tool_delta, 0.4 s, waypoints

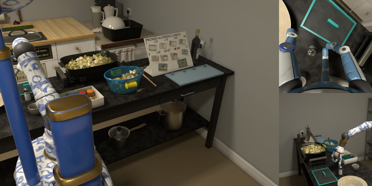R -701 722 1435, -23 90 36, 84 0 54, 56, tips 0 -88 145, 8 5 147, -9 5 147. Base. Camera 1690, 1 50 87, 100 -2 0

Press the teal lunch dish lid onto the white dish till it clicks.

R564550596497526505499i500499500m500500500 B500500500
